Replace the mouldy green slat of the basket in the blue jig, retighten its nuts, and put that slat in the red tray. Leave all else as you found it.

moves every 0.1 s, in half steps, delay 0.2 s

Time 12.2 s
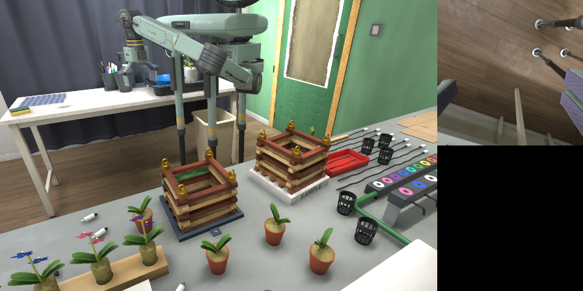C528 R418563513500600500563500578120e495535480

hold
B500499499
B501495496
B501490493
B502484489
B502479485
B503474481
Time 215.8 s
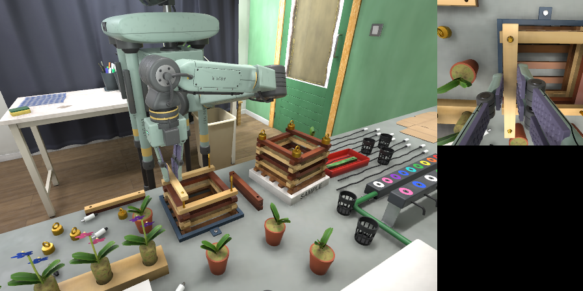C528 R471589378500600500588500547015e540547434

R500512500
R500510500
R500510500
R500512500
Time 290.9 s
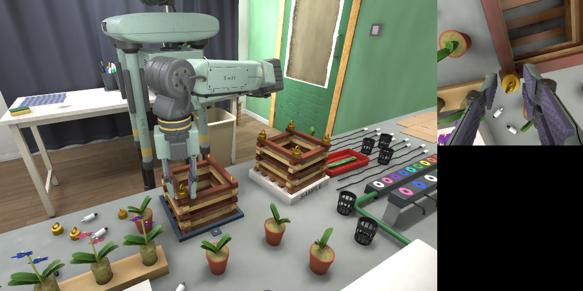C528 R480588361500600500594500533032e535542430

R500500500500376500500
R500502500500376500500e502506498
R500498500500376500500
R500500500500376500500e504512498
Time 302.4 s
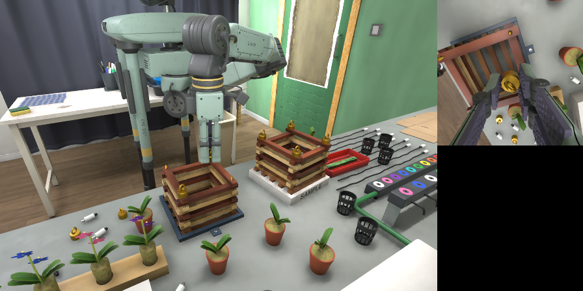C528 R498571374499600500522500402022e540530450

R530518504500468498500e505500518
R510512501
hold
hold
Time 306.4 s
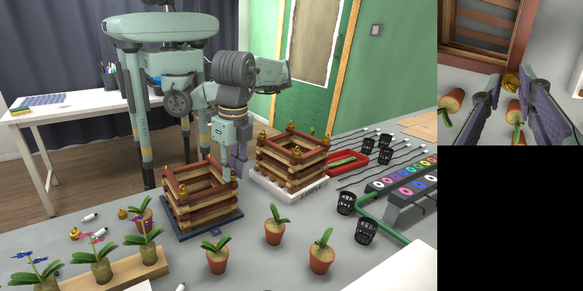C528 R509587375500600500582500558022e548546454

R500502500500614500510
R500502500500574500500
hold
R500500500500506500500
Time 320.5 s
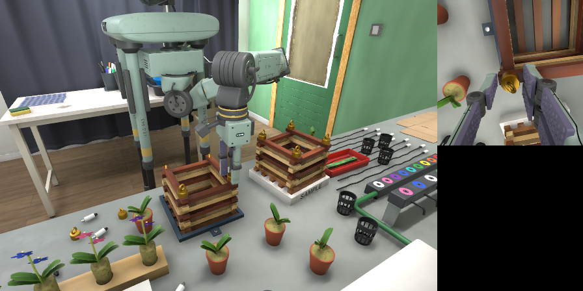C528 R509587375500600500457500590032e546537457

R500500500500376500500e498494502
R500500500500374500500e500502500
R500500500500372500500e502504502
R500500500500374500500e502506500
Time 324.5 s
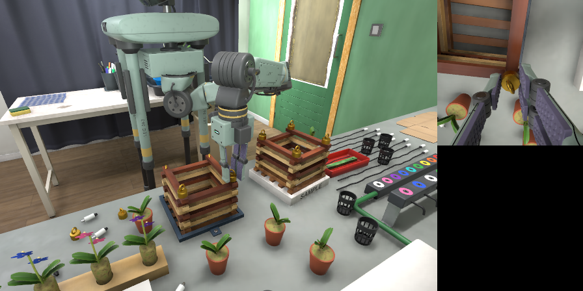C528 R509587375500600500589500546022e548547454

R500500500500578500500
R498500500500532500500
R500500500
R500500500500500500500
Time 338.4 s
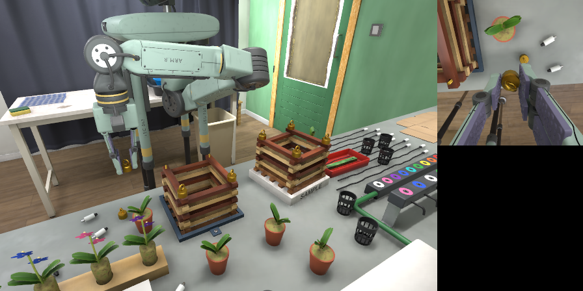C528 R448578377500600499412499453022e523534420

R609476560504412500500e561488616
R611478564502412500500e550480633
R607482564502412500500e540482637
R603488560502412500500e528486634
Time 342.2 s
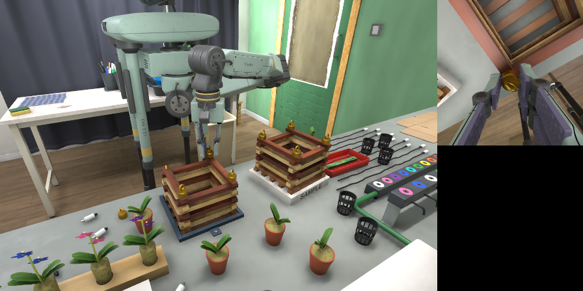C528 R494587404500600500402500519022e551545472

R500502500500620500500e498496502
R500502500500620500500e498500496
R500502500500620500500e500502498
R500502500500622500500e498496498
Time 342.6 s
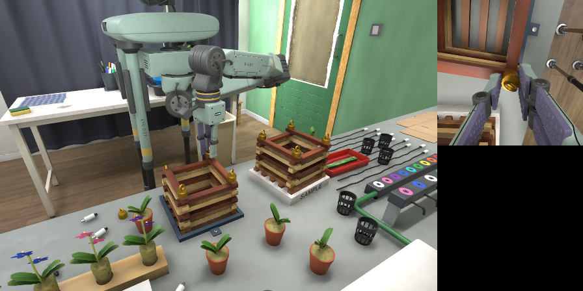C528 R494587404500600500449500586022e551545472

R500502500500620500500e502506496
R500502500500622500500e502506496
R500502500500620500500e500500498
R500502500500618500500e500502498
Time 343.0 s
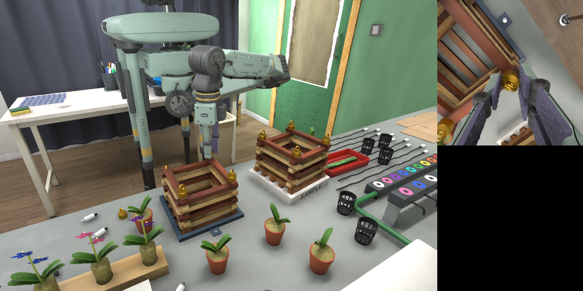C528 R494587404500600500531500595022e551545472

R500502500500618500500e500500500
R500502500498622500500e498498502
R500502500498622500500e502508498
R500502500500620500500e504508500
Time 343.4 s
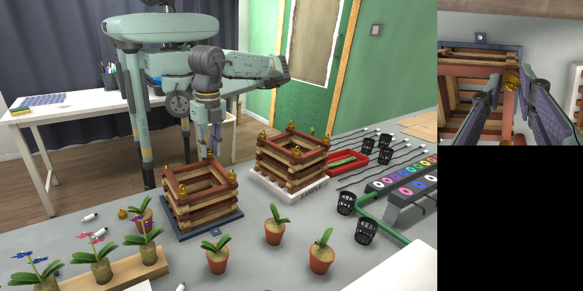C528 R494587404500600500591500541022e551546471

R500502500500610500510e503518488
R500502500500574500500
R500502500500530500500
hold
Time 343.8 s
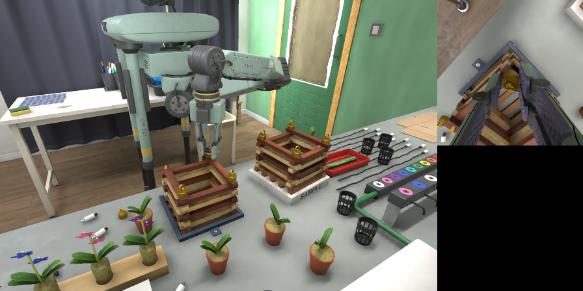C528 R494587404500600500593500463024e551547471

hold
hold
R502498500500452500500
R502498500500404500500e484444531
R500498500500380500500
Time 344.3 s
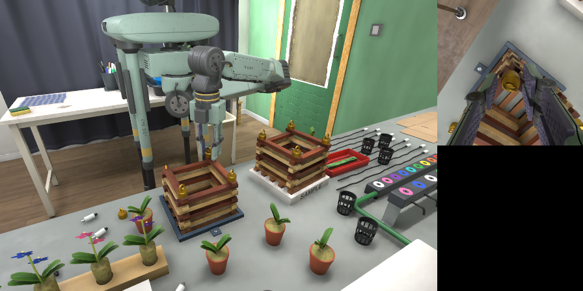C528 R494587404500600500591500458032e552549470

R500500500500376500500e482448525
R500500500500378500500e489470515
R500500500500376500500e496488506
R500500500500378500500e500500502
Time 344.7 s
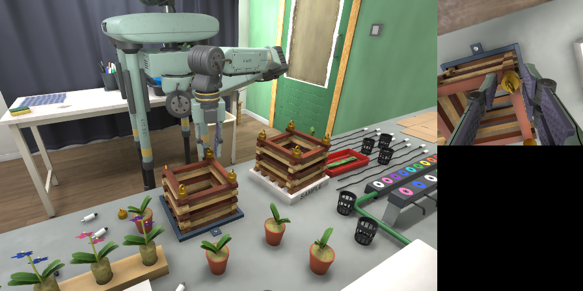C528 R494587404500600500595500531032e548538475

R502500500500378500500e504510498
R502500500500376500500e500502502
R500500500500378500500e498496502
R500500500500380500500e500500500
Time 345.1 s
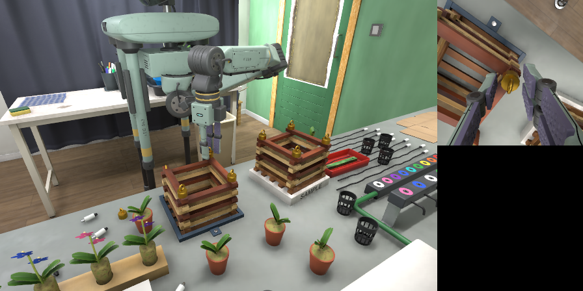C528 R494587404500600500537500593032e548537476

R500500500500380500500e500498502
R500500500500378500500e500498502
R500500500500376500500e500500500
R500500500500376500500e502506498
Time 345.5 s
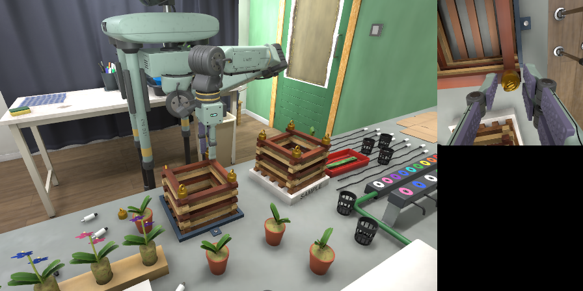C528 R494587404500600500454500589032e548536476

R500500500500378500500e498498502
R500500500500376500500e498498502
R500500500500378500500e500500500
R500500500500380500500e504506498
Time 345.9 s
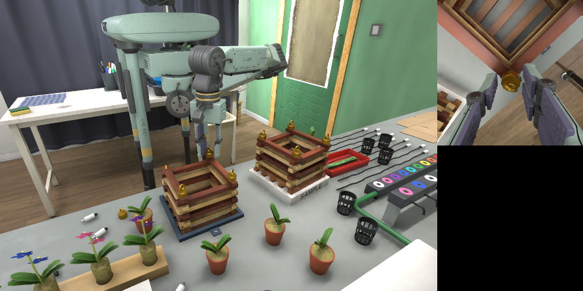C528 R494587404500600500402500522032e548536476

R500500502500378500500e500500500
R500500502500376500500e498498500
R500500500500376500500e500500500
R500500500500378500500e502504496
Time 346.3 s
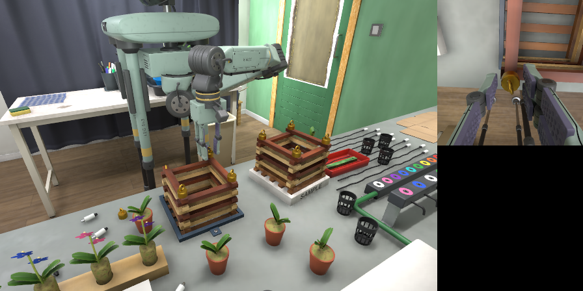C528 R494587404500600500419500441032e548537476

R500500500500376500500e498496500
R498500500500378500500e496490504
R500500500500384502486
R500500500500424502500
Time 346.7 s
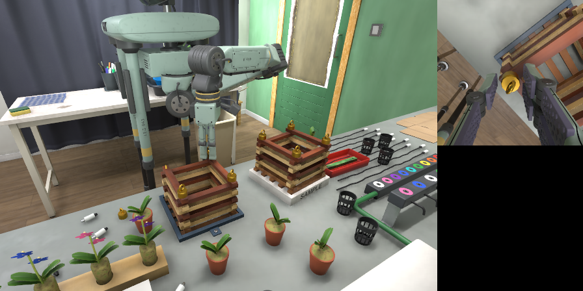C528 R494587404500600500493500400032e548536476

R500500500500478500500
R500500500500544500500e513530483
R500500500500594500500
R500500500500618500500
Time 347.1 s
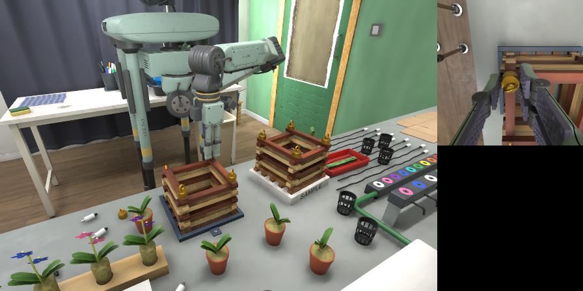C528 R494587405500600500545500411023e546532479

R500500500500626500500
R500500500500626500500e512542479
R500500500500626500500e504512494
R500500500500624500500e498490506
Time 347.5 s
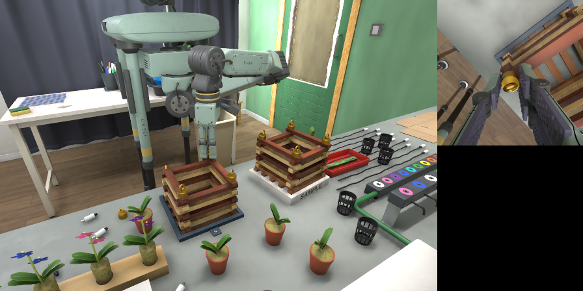C528 R494587404500600500472500404022e551544473

R500500500500626500500e500496504
R500500500500626500500e502504500
R500500500500626500500e500500500
R500500500500626500500e500498502
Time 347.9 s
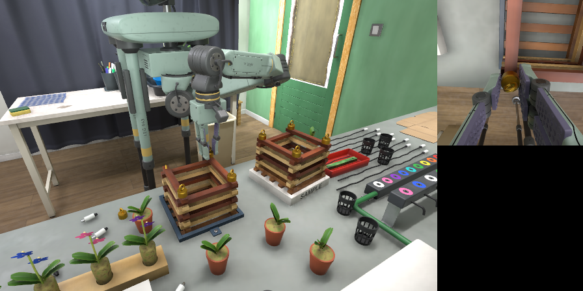C528 R494587404500600500408500460022e551545472

R502500500500624500500e502506500
R502500500500628500500e502504500
R502500500500628500500e500500502
R502500500500624500500e498494504
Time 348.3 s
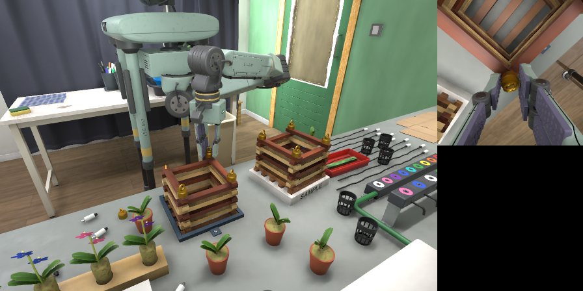C528 R494587404500600500411500545022e551545472

R502500500500624500500e500500500
R502500500500624500500e500498500
R502500500500622500500e498496500
R502500500500624500500e500502498
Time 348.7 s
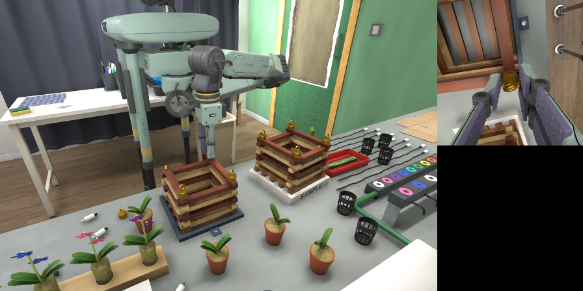C528 R494587404500600500480500598022e551545472

R502500500500624500500e500502498
R502500500498624500500e498498502
R502500500498626500500e500502500
R502500500498626500500e500506496
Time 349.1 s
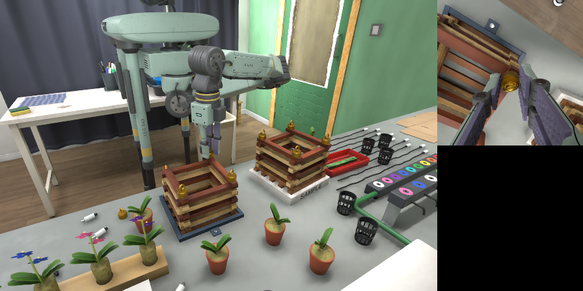C528 R494587404500600500562500579022e551546471

R502500500500626498500e500500498
R502500500500626500500e503516490
R502500500500618500510
R500500500498576500500
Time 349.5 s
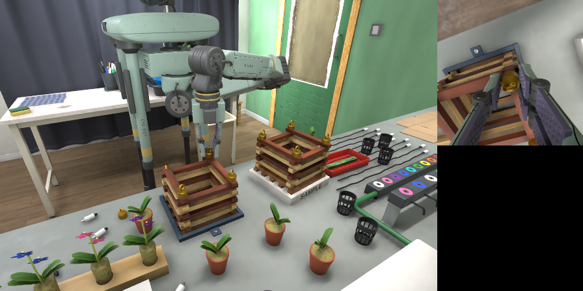C528 R494587404500600500600500503022e551546471

R500500500
R500500500500506500500
hold
hold
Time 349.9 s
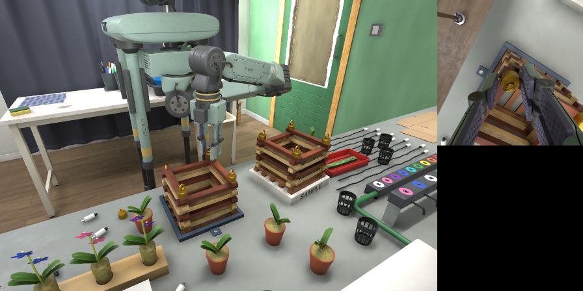C528 R494587404500600500586500448032e553552468

hold
R500500500500450500500e491466515
R500500500500402500500
R500498500500376500500
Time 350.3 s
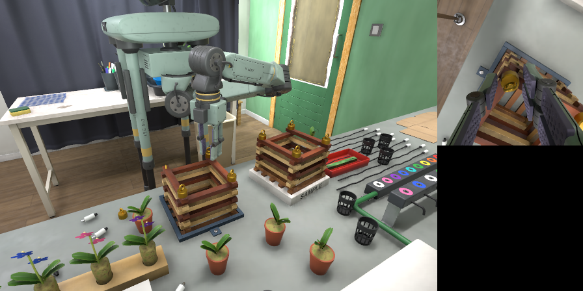C528 R494587404500600500585500448032e553552468

R500498500500374500500e477428536
R500500500500374500500e482450523
R500500500500376500500e489474513
R500500500500376502500e496494504
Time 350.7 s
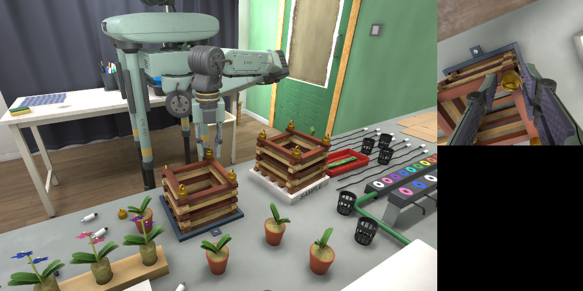C528 R494587404500600500597500522032e549539475

R502500498500374500500e500500500
R500500500500376500500e504506498
R500500500500376500500e504508496
R500500500500374500500e500500502
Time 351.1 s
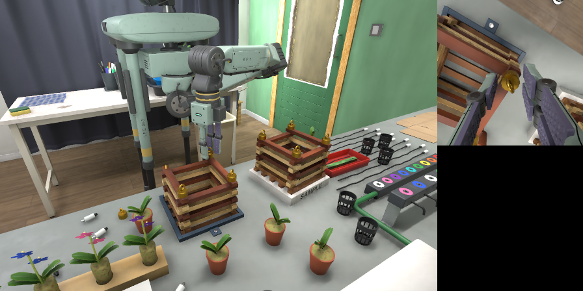C528 R494587404500600500545500589032e548536476

R500500500500374500500e498498502
R500500500500376500500e500498502
R500500500500374500500e504506500
R502500500500376500500e500498502
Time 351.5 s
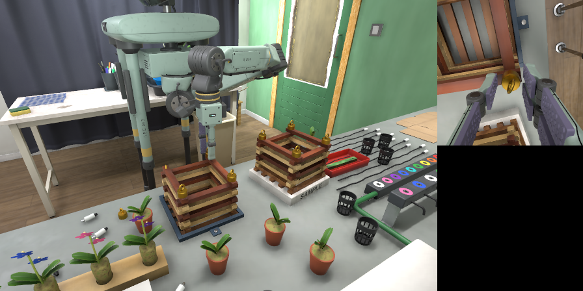C528 R494587404500600500461500592032e548536476

R500500500500374500500e498496502
R500500500500374500500e498496502
R500502502500374500500e502506498
R500500502500374500500e500500502
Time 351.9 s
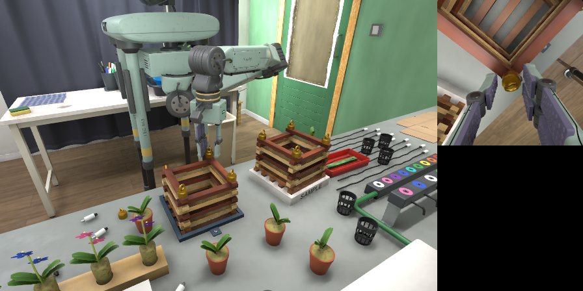C528 R494587404500600500404500528032e548536476

R500500500500376500500e500500500
R500500500500376500500e500502498
R500500500500374500500e502504498
R500500500500374500500e498494502
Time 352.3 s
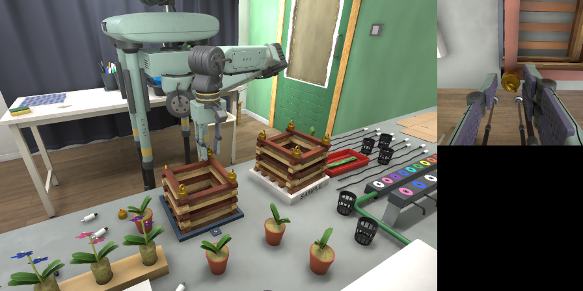C528 R494587404500600500417500444032e548536476

R498500500500374500500e496492502
R500500500500376500500e498496502
R500500500500382502486e494488506
R500498500500424502500
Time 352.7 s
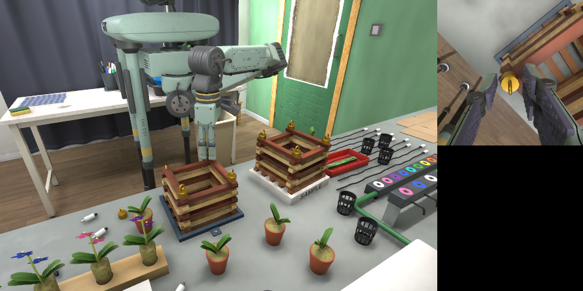C528 R494587404500600500491500400032e548536477

R500500500500476500500
R500500500500544500500e513532485
R500500500500594500500
R500500500500620500500
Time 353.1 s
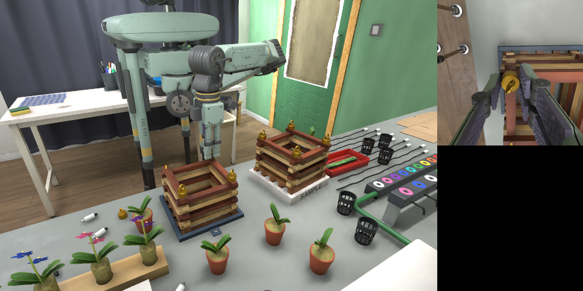C528 R494587404500600500544500410023e547533478

R500500500500626500500e514542479
R500502500500628500500e507522489
R500502500500626500500e504510496
R500502500500626500500e502504500
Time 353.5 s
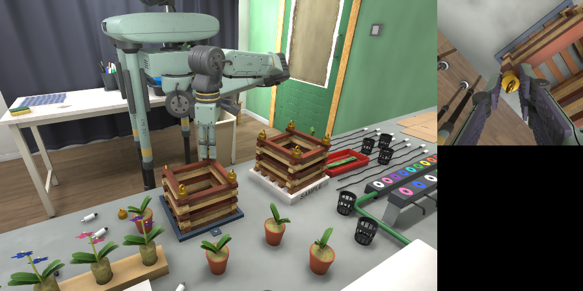C528 R494587404500600500472500404022e551544472

R500500500500624500500e500498502
R500502500500626500500e502504500
R500502500500628500500e502504500
R500500500500628500500e500496506
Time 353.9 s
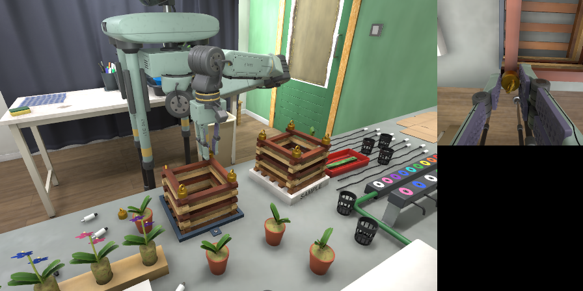C528 R494587404500600500408500461022e551545472

R500500500500626500500e498492506
R500500500500624500500e502504500
R500502500500626500500e502504500
R500500500500626500500e500500502
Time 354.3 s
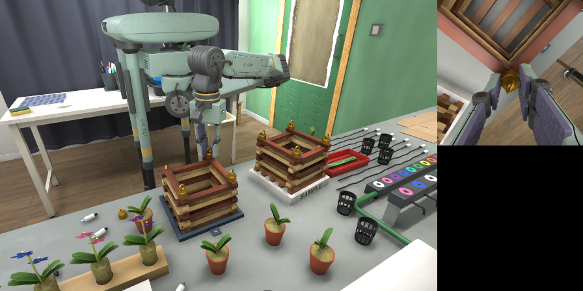C528 R494587404500600500411500547022e551545472

R500500500500628500500e500502498
R500500500500624500500e502506498
R502502500500624500500e500500500
R502502500500624500500e500500502
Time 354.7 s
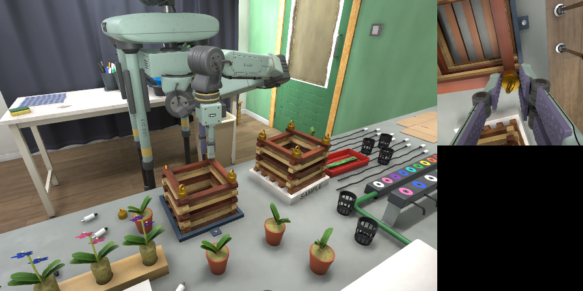C528 R494587404500600500481500598022e551545472

R502502500500626500500e500498504
R500502500500624500500e500500500
R500500500500626500500e498494502
R500500500500628500500e500498502
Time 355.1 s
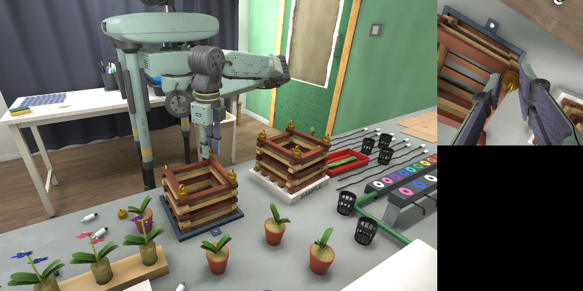C528 R494587404500600500563500578022e551546472

R502502500500626500500e502506498
R502500500500628500500
R502500500500620500510e512552473
R500500500500578500500
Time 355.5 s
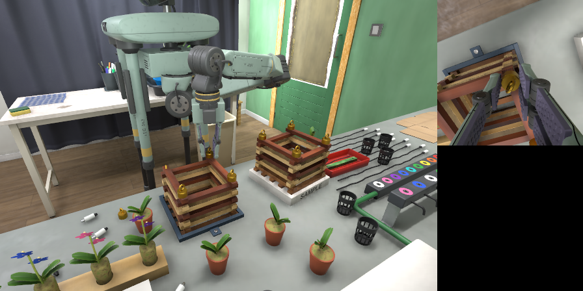C528 R494587404500600500600500502022e551546471

R500500500500530500500
hold
hold
hold
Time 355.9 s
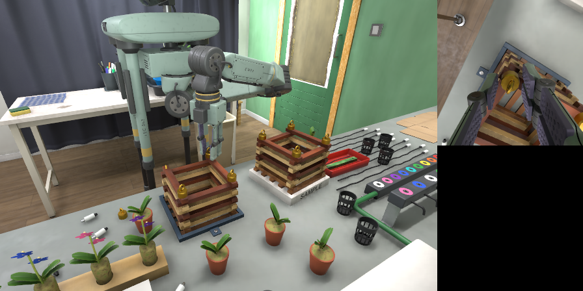C528 R494587404500600500585500447032e553553467

R500500500500452500500
R500500500500402500500
R500500500500374500500e483430539
R500500500500374500500
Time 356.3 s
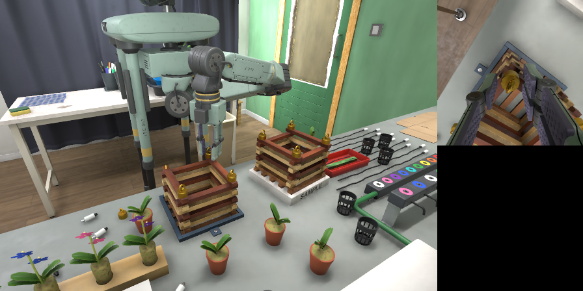C528 R494587404500600500594500466032e552551468

R500500500500378500500e482446529
R500500500500376500500e487466517
R500500500500374500500e496488506
R502500500500374500500e500500502
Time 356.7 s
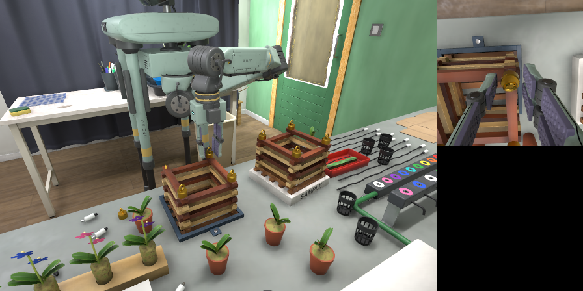C528 R494587404500600500586500551032e549538475

R502500500500374500500e502506500
R500500500500374500500e498498502
R500500500500372500500e500500500
R500500500500374500500e504506498
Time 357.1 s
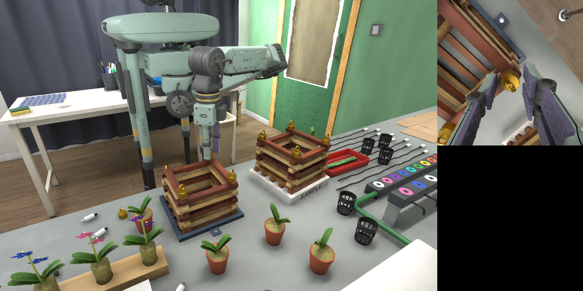C528 R494587404500600500515500599032e548537476

R500500500500376500500e504506500
R500500500500376500500e496494504
R500500500500374500500e498496504
R500500500500372500500e502506498
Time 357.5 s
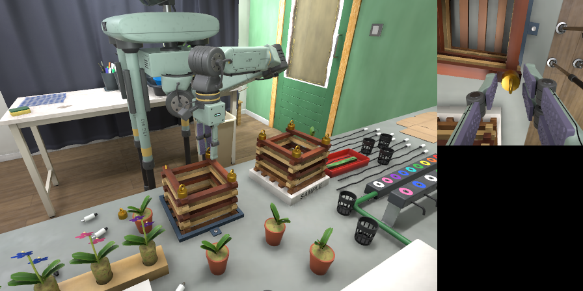C528 R494587404500600500434500575032e548537476

R500500500500376500500e502504498
R500500500500374500500e498494504
R500500500500374500500e498494502
R500500502500374500500e502506498
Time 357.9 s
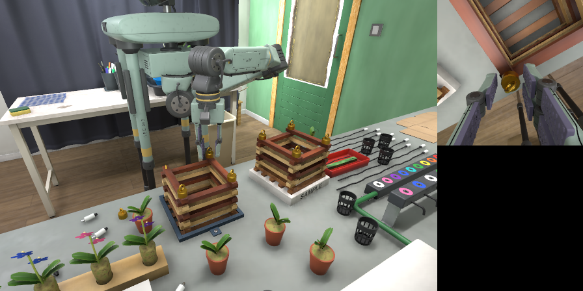C528 R494587404500600500400500496032e548537476

R500500502502376500500e502504498
R500500500500374500500e500500500
R500500500500376500500e498496500
R500500500500376500500e500500500
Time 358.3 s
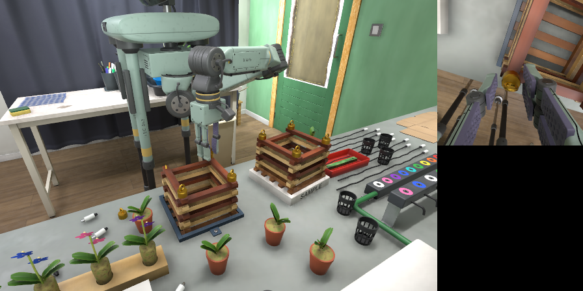C528 R494587405500600500440500420032e548537476

R500500500500374500500e492482507
R500500500500384500486e487472511
R500500500500422500500
R500500500500478500500e500502500
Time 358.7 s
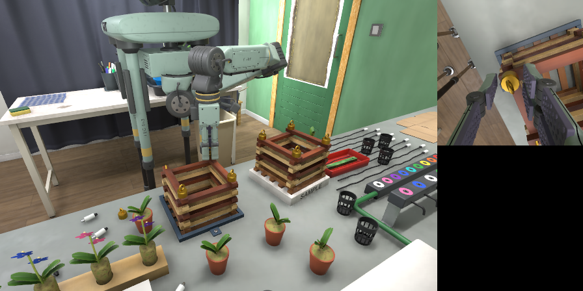C528 R494587404500600500523500403032e548536477

R500500500500542500500
R500500500500594500500
R500500498500620500500
R500500500500624500500e516550473
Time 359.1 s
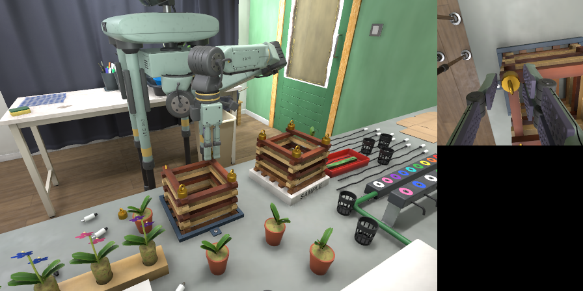C528 R494587405500600500524500403032e547535477

R500500500500626500500e511534483
R500500500500626500500e504512494
R500500500500626500500e500498500
R500500500500628500500e500500498
